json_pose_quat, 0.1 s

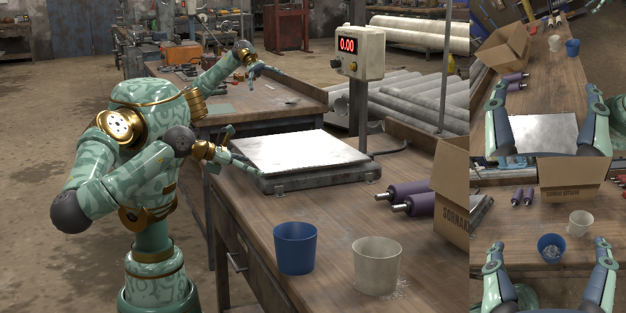R 412 -128 252, 63 65 -43, 72 -69 0, 83, tips 0 -55 93, 0 56 93. L 213 326 348, 73 -54 -42, -68 -65 -34, 83, tips 0 50 96, 0 -49 97. Camera 966 -1126 632, -49 82 -30, 86 50 -5
{"right": {"position": [0.412, -0.128, 0.252], "rotation": [0.209, -0.778, -0.332, -0.491], "gripper": 0.083, "thumb": [0.000, -0.055, 0.093], "index": [0.000, 0.056, 0.093]}, "left": {"position": [0.213, 0.326, 0.348], "rotation": [0.066, 0.734, -0.412, 0.536], "gripper": 0.083, "thumb": [0.000, 0.050, 0.096], "index": [0.000, -0.049, 0.097]}}

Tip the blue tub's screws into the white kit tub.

{"right": {"position": [0.415, -0.120, 0.200], "rotation": [0.179, -0.800, -0.289, -0.495], "thumb": [0.000, -0.056, 0.093]}}
